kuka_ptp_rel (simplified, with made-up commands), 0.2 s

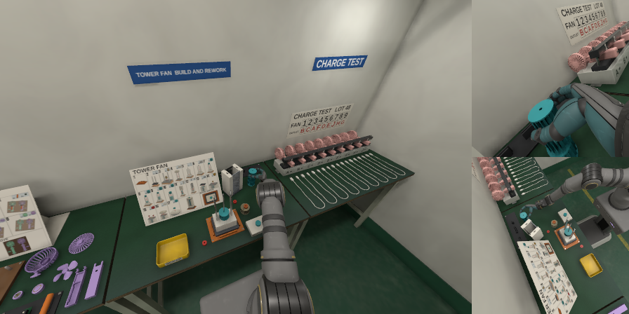R joints 21 72 -14 73 153 49 -71, 671 -242 93, 83 48 -27, 50 -87 0, 52, tips 13 5 105, 20 70 105, 6 70 105. Torso joints 570. Base. Camera 21 127 776, 75 -29 -60, -36 -93 0

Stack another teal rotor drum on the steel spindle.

GRIP(45.3)
SET_thumb({thumb_x 0.0, thumb_y 1.6, thumb_z 0.0})
SET_index({index_x 0.0, index_y -3.0, index_z 0.0})
SET_middle({middle_x 0.0, middle_y -3.1, middle_z 0.0})
